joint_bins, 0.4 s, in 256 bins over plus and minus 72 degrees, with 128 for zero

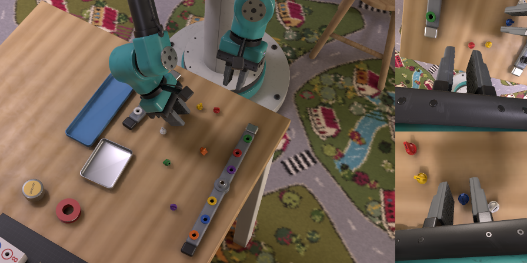R joints -7 55 84 24 33 90, 709 -72 31, 15 56 -81, 97 -24 1, 25. L joints -17 39 116 -83 19 75, 663 49 139, 44 -11 -89, -29 -96 -2, 20. Camera 1473 47 1301, -50 -5 -87, -13 99 2

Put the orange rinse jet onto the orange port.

128 124 122 126 145 115 41 123 136 116 149 145 128 103
